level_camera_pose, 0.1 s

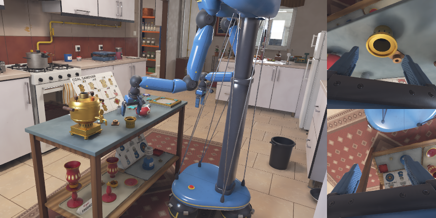R 314 529 1858, -4 100 3, -52 0 -86, 94. L -182 481 1438, -18 94 29, -85 0 -53, 94. Base. Camera 1330, 1 30 95, 100 -5 0
R578632715496600503448500414094 L455620609482594529415500447094 B500500500

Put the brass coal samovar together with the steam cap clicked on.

L455623610
